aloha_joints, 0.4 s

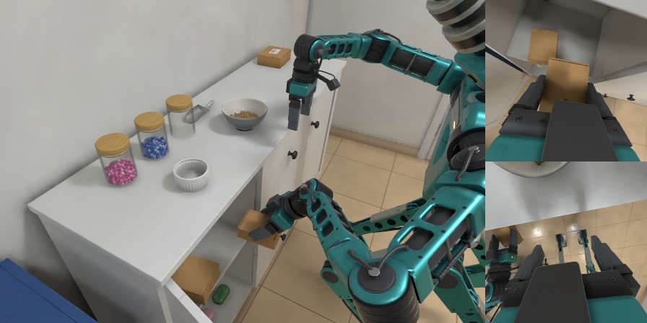R joints 100 9 -85 77 -82 99 -112, 473 7 444, 0 0 -100, 0 -100 0, 94. L joints 53 68 -79 124 27 -64 75, 459 279 245, 62 5 -78, 9 -100 0, 79. Torso joints 18. Camera 222 818 909, 38 -70 -60, -87 -49 1
[0.925, 1.180, -1.377, 2.161, 0.474, -1.116, 1.316, 0.84, 1.743, 0.165, -1.483, 1.340, -1.430, 1.721, -1.949, 1.00, 0.018]

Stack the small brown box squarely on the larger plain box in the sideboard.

[0.895, 1.088, -1.378, 1.799, 0.501, -0.882, 1.203, 0.73, 1.742, 0.165, -1.483, 1.340, -1.431, 1.720, -1.949, 1.00, 0.018]
